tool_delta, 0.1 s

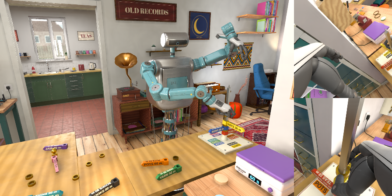R 466 395 974, 43 84 34, 63 0 -78, 15, tips 17 25 106, 17 66 107, 6 45 65. L 594 64 1183, 0 100 0, -41 0 91, 96, tips 15 12 123, 21 -106 124, 4 -106 125. Base. Camera 559, -1 26 97, 100 3 0

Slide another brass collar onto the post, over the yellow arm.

R487500520500500500498t501501500i500499500m500500500 L500500500 B500500500
